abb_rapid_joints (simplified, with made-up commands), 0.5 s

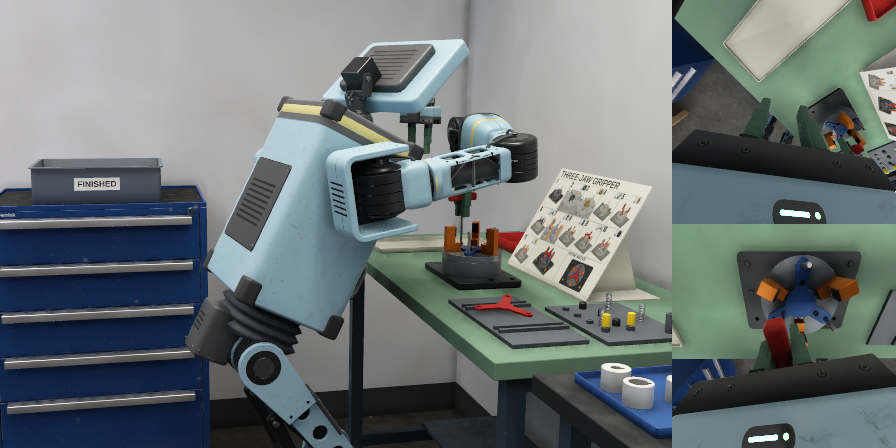R joints 126 0 -83 86 -81 97 -98, 439 76 168, 0 -1 -100, 8 -100 1, 17. L joints 149 59 -91 97 110 -114 -109, 455 359 307, 0 0 -100, 49 -87 0, 38. Torso joints 406. Base. Camera -628 -1768 487, 36 92 -17, 93 -36 1
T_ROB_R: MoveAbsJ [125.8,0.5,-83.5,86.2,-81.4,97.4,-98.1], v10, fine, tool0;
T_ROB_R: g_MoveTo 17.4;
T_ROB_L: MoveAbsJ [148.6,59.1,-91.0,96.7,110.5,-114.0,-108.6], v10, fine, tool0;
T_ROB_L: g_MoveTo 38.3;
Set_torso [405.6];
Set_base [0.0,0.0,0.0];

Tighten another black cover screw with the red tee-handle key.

T_ROB_R: MoveAbsJ [128.7,0.8,-87.2,86.6,-78.4,93.8,-30.5], v30, fine, tool0;
T_ROB_R: g_MoveTo 7.7;
T_ROB_L: MoveAbsJ [148.5,59.2,-91.0,96.7,110.4,-113.9,-108.6], v10, fine, tool0;
Set_base [-0.1,0.1,0.0];
